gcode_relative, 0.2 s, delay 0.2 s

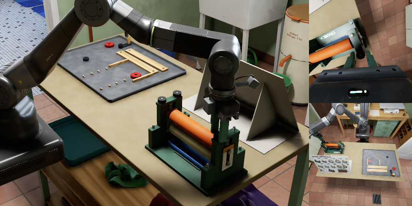R 442 -561 187, 0 0 -100, -26 -97 0, 35. Base. Camera -288 -1275 890, 50 70 -51, 81 -59 -1

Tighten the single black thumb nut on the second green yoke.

G91 G1 X0.1 Y-0.4 Z0.4 A0.1 B0.0 C22.4 S35.2
